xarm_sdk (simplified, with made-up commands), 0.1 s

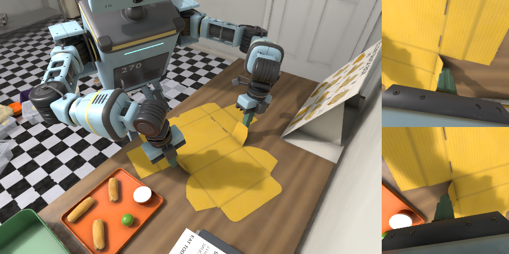R 634 -133 54, 0 20 -98, -1 98 20, 0. L 630 162 55, -1 -21 -98, -1 98 -21, 0. Base. Camera 1070 -312 642, -63 36 -69, 53 85 -4
right.set_servo_cartesian([634.3, -133.3, 54.2, 168.6, -0.1, -179.6])
right.set_gripper_position(0)
left.set_servo_cartesian([630.1, 161.7, 54.6, -167.8, -0.7, -179.8])
left.set_gripper_position(0)
base.move(0.0, 0.0, 0.0)

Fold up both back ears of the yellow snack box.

right.set_servo_cartesian([634.3, -103.9, 56.3, 170.1, 0.3, -179.6])
left.set_servo_cartesian([630.1, 133.2, 56.7, -169.8, -0.6, -179.8])
base.move(0.0, -0.1, 0.0)
